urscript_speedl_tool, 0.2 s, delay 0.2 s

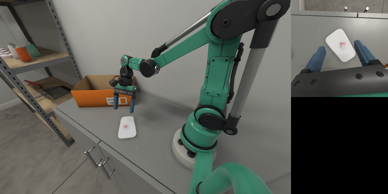R -88 281 309, -13 91 -40, -95 0 30, 60. Camera 402, 0 59 81, 100 0 0

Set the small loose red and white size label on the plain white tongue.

halt
